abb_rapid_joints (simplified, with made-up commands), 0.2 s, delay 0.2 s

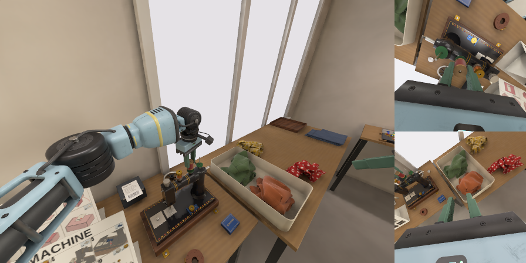R joints 132 96 -89 128 -86 77 22, 376 -409 1249, 66 17 -73, 24 -97 -1, 30. L joints 105 5 -91 55 -86 92 -77, 568 41 1084, 0 0 -100, -81 59 0, 29. Torso joints 509. Base. Camera 117 2 1464, 89 2 -45, 2 -100 0
T_ROB_R: MoveAbsJ [132.2,95.6,-89.0,128.4,-86.0,77.5,21.6], v10, fine, tool0;
T_ROB_R: g_MoveTo 29.6;
T_ROB_L: MoveAbsJ [104.5,5.4,-91.2,54.7,-85.8,92.2,-76.6], v10, fine, tool0;
T_ROB_L: g_MoveTo 28.9;
Set_torso [508.6];
Set_base [0.0,0.0,0.0];

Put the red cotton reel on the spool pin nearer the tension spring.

T_ROB_L: MoveAbsJ [103.8,5.6,-91.5,55.2,-86.2,91.4,-76.1], v20, fine, tool0;
T_ROB_L: g_MoveTo 25.3;
Set_base [0.0,-0.1,0.0];
